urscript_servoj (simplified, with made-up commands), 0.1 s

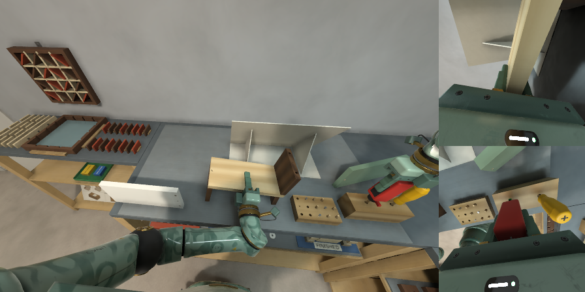R joints 82 78 -88 92 116 -94 42, 421 -501 182, 0 1 -100, -1 -100 -1, 42. L joints 33 -4 -86 70 -34 -97 33, 475 -69 108, 100 3 1, 0 16 -99, 18. Torso joints 388. Base. Head 5 46. Camera 130 6 626, 70 6 -72, 8 -100 0
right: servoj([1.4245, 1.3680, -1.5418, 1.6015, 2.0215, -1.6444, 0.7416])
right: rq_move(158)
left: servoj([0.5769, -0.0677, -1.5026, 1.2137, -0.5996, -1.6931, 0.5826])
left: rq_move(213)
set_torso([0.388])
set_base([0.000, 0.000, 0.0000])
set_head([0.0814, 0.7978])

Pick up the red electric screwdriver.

right: servoj([1.4473, 1.3737, -1.5302, 1.6110, 2.0449, -1.6913, 0.7647])
right: rq_move(182)
left: servoj([0.5781, -0.0653, -1.5070, 1.2152, -0.6030, -1.6971, 0.5745])
left: rq_move(255)
set_base([0.000, 0.000, 0.0006])
